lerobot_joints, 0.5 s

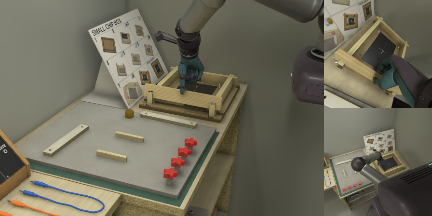R joints -35 71 -56 102 56 37 48, 506 -105 82, 1 25 -97, 0 -97 -25, 5, tips 15 33 124, 16 61 125, 7 45 63, -10 43 56, -22 41 51. Torso joints 844. Base. Camera 134 1230 630, 29 -87 -41, -94 -34 4
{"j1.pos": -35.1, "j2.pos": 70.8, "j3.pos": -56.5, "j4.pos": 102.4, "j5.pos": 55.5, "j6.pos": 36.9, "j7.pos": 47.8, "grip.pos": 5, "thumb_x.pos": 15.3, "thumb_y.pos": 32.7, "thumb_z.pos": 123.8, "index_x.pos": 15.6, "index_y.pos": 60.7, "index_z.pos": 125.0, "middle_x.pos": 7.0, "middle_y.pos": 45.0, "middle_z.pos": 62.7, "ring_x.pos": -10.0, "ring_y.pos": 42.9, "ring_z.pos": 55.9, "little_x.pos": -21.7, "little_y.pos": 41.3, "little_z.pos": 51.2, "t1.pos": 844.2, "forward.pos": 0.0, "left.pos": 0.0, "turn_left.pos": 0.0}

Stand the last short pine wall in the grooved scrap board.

{"j1.pos": -40.2, "j2.pos": 75.6, "j3.pos": -59.4, "j4.pos": 102.3, "j5.pos": 53.6, "j6.pos": 35.9, "j7.pos": 54.1, "grip.pos": 0, "thumb_x.pos": 16.0, "thumb_y.pos": 43.4, "thumb_z.pos": 120.3, "index_x.pos": 17.4, "index_y.pos": 49.4, "index_z.pos": 121.4, "middle_x.pos": 6.9, "middle_y.pos": 44.5, "middle_z.pos": 62.9, "ring_x.pos": -10.3, "ring_y.pos": 42.4, "ring_z.pos": 56.0, "little_x.pos": -21.1, "little_y.pos": 40.7, "little_z.pos": 51.3, "t1.pos": 844.2, "forward.pos": -0.2, "left.pos": 0.2, "turn_left.pos": 0.0}
